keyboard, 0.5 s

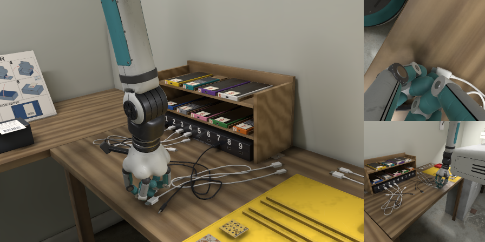R -113 445 732, -11 96 24, 94 2 35, 5, tips 0 -9 146, -21 7 90, 5 8 147, 12 2 116, 10 -9 115. Base. Camera 459, -2 34 94, 100 7 0

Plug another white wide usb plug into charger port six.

> a12 w44 z2
